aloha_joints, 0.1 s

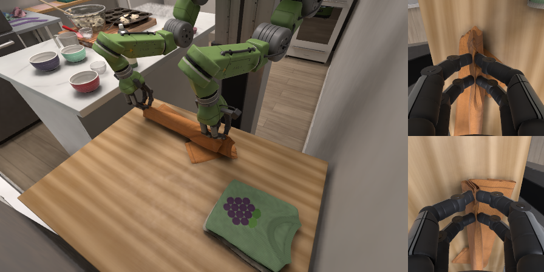R joints 7 -35 61 78 76 -159 -113, 343 -207 79, -20 11 -97, -98 2 21, 0, tips 18 -8 144, 18 7 143, -18 8 144, -18 -8 144. L joints -12 -40 83 60 107 158 -60, 360 157 118, -21 12 -97, 98 -3 -21, 0, tips 19 3 147, 18 -11 147, -18 -9 147, -18 7 147. Torso joints 769. Base. Camera 759 373 578, -57 -39 -72, -55 83 -2
[-0.211, -0.699, 1.454, 1.044, 1.865, 2.750, -1.049, 0.00, 0.019, 0.003, 0.147, 0.018, -0.011, 0.147, -0.018, -0.009, 0.147, -0.018, 0.007, 0.147, 0.122, -0.606, 1.064, 1.366, 1.322, -2.782, -1.969, 0.00, 0.018, -0.008, 0.144, 0.018, 0.007, 0.143, -0.018, 0.008, 0.144, -0.018, -0.008, 0.144, 0.769, 0.000, 0.000, 0.000]

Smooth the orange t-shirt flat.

[-0.184, -0.582, 1.415, 0.904, 1.933, 2.696, -1.037, 0.00, 0.019, -0.027, 0.127, 0.018, 0.030, 0.119, -0.018, 0.033, 0.117, -0.018, -0.032, 0.117, 0.108, -0.531, 1.047, 1.267, 1.343, -2.815, -1.909, 0.00, 0.018, 0.013, 0.132, 0.018, -0.024, 0.123, -0.018, -0.025, 0.123, -0.018, 0.025, 0.123, 0.771, 0.000, 0.000, 0.000]
